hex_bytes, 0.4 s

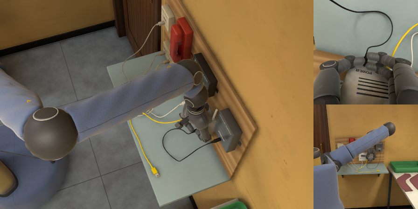R 149 1164 616, 10 99 6, -53 1 85, 2, tips 0 -14 159, 15 11 159, -15 10 161. Base. Camera 1238, 0 85 53, 100 0 0

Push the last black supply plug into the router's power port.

83A7FE80E800800800EE180073C8618008928388008B78468057FE807
